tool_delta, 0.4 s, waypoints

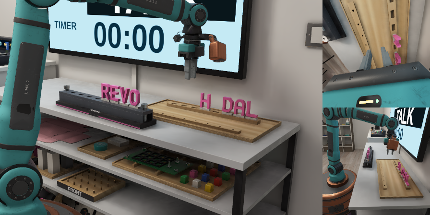R 116 248 1431, -1 100 0, 61 0 79, 28. Base. Camera 416, 1 25 97, 100 -3 0

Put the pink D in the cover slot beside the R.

R389580535500499499500 B500500500
